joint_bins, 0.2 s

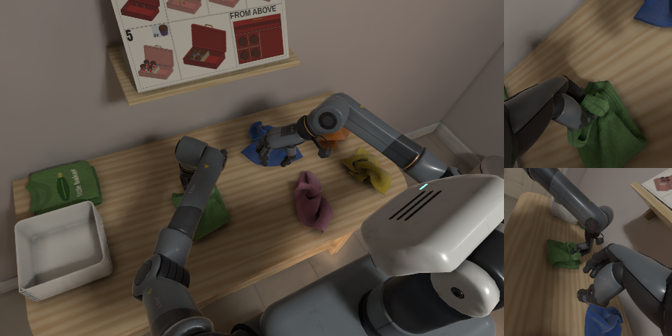R joints 24 58 -20 106 -100 68 155, 506 -154 1003, 0 1 -100, 57 82 1, 35, tips 17 21 123, 26 72 125, 6 72 125, -15 72 121. L joints 43 13 -43 67 34 -86 46, 590 41 823, -51 -2 -86, -86 -3 52, 2, tips 17 -42 121, 25 -61 125, 6 -60 124, -13 -55 121. Torso joints 708. Base. Camera 63 228 1757, 48 -33 -81, -45 -89 10

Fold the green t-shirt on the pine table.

128 128 128 128 128 128 128 92 128 128 128 128 128 128 128 128 128 128 128 128 127 129 126 131 123 132 130 0 128 128 128 128 128 128 128 128 128 128 128 128 128 128 128 128
